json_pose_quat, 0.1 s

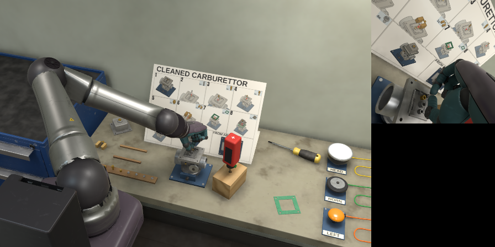R 532 -120 118, 3 -24 -97, 98 -18 7, 0, tips 18 37 106, 20 53 108, 6 43 68, -10 41 61, -21 40 55. Base. Camera -445 -399 1097, 72 23 -65, 30 -95 0
{"arm": {"position": [0.532, -0.120, 0.118], "rotation": [0.102, 0.766, 0.631, -0.067], "gripper": 0.000, "thumb": [0.018, 0.037, 0.106], "index": [0.020, 0.053, 0.108], "middle": [0.006, 0.043, 0.068], "ring": [-0.010, 0.041, 0.061], "little": [-0.021, 0.040, 0.055]}, "base": [0.000, 0.000, 0.000]}

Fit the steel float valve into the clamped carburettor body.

{"arm": {"position": [0.531, -0.119, 0.113], "rotation": [0.103, 0.766, 0.631, -0.066], "thumb": [0.018, 0.038, 0.105], "index": [0.020, 0.051, 0.107], "little": [-0.021, 0.040, 0.054]}}
